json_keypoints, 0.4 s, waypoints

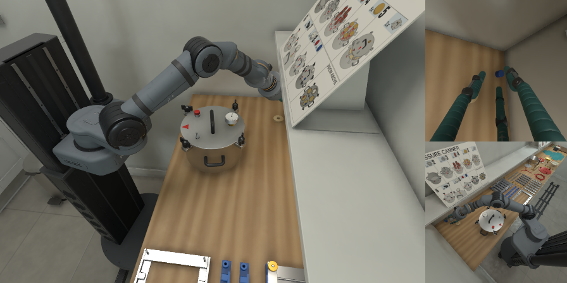R 628 518 96, 40 61 -68, 30 61 73, 52. Base. Camera 626 -389 712, -26 65 -72, 94 34 -4
{"arm": {"points": [579.6, 443.9, 177.0, 617.1, 495.5, 69.1, 638.8, 539.8, 122.1]}, "base": [0.0, 0.0, 0.000]}

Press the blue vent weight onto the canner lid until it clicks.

{"arm": {"points": [638.6, 464.1, 132.8, 681.4, 530.1, 35.2, 703.5, 564.4, 95.0]}}
